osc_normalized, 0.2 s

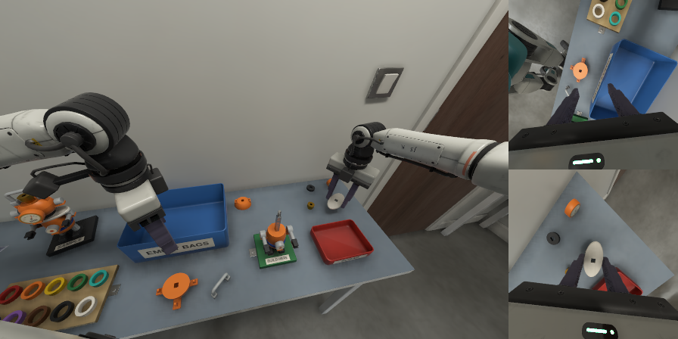R 606 -179 54, 0 0 -100, -55 -84 0, 45. L 299 259 178, 0 0 -100, 62 79 0, 71. Base. Head 13 40. Camera 153 19 528, 74 17 -64, 23 -97 0

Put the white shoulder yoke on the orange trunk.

[-0.129, 0.161, 0.268, -0.002, 0.007, -0.103, 0.48, 0.000, 0.000, 0.000, 0.000, 0.000, 0.000, -0.11, 0.000, 0.000, 0.000, 0.000, 0.000]
